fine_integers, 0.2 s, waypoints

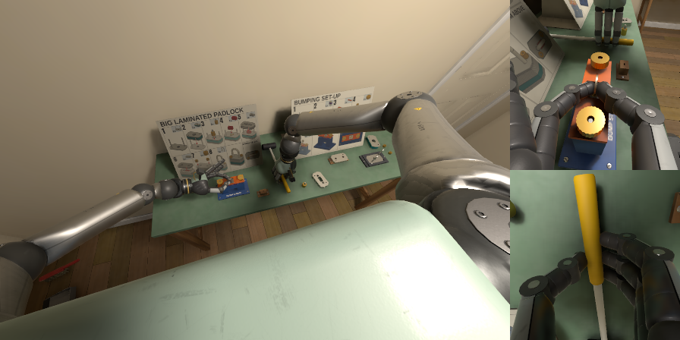R 464 -262 877, -6 0 -100, 2 100 0, 12, tips 0 -16 145, 23 13 145, 0 13 147, -23 14 147. L 483 -2 952, 6 -95 -31, -100 -6 -3, 0, tips 0 9 144, 23 -89 140, 0 -6 146, -23 -89 140. Base. Head -16 58. Camera 121 -20 1599, 50 -15 -85, -28 -96 0
46415,-26176,87693,-297,-30841,-22,1171,0,-1598,14493,2303,1325,14544,0,1343,14709,-2303,1396,14669,48277,-196,95210,14759,-14258,11046,0,0,897,14407,2303,-8897,14005,0,-621,14625,-2303,-8860,14032,0,0,0,-2856,10209

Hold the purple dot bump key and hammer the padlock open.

46443,-26086,87647,-422,-30782,563,0,0,656,13454,2303,328,14143,0,5,14187,-2303,78,14117,48256,-131,95232,14758,-14258,11043,19,0,389,14178,2303,-8998,13998,0,327,14175,-2303,-8882,14042,0,1,1,-2836,10194
